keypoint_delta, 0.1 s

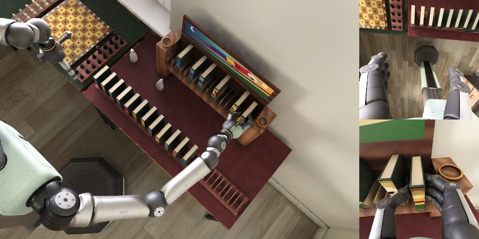R 375 1254 414, 64 39 66, 72 -2 -69, 19, tips 0 -21 145, 23 17 147, 0 16 146, -23 16 146. L -413 1045 552, 0 100 0, 74 0 -67, 126, tips 0 76 145, 23 -74 147, 0 -74 147, -23 -74 147. Base. Camera 1552, 6 95 30, 100 -6 0

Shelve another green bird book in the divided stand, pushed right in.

R499500499511500491491501510t500507498i500496499m500495499r500496499 L500500500 B500500500
